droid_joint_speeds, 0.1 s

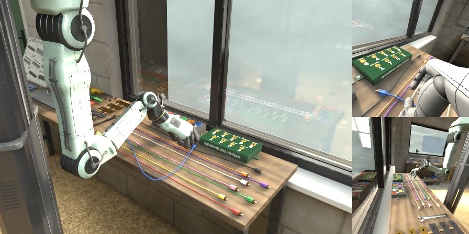R joints -44 -8 119 -33 -85 83, 461 221 67, 21 28 -94, 80 -60 0, 11, tips 22 35 128, 23 78 131, 8 53 90, -14 48 79. Torso joints 686. Base. Camera 182 -883 742, 19 88 -44, 98 -21 0

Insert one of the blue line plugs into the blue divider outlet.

[0.18, 0.22, -0.42, 0.29, 0.41, -0.46, 0.90, 0.000, 0.000, 0.000, 0.000, 0.000, 0.000, 0.000, 0.000, 0.000, 0.000, 0.000, 0.000, 0.000, 0.000, 0.000, 0.00]
